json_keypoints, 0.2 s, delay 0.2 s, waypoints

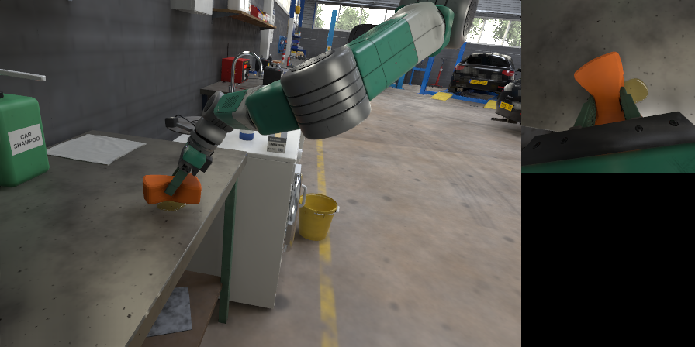R 516 45 946, 50 15 -85, 29 -96 0, 38. Base. Camera 217 728 1298, 11 -92 -38, -98 -16 9
{"arm": {"points": [455.7, 26.3, 1048.5, 507.4, 72.3, 946.3, 524.1, 17.1, 946.2]}, "base": [0.0, 0.0, 0.000]}

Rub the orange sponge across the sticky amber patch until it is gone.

{"arm": {"points": [453.5, 18.7, 1034.2, 506.6, 62.7, 932.0, 521.4, 8.5, 931.8]}, "base": [-0.4, 0.5, 0.000]}
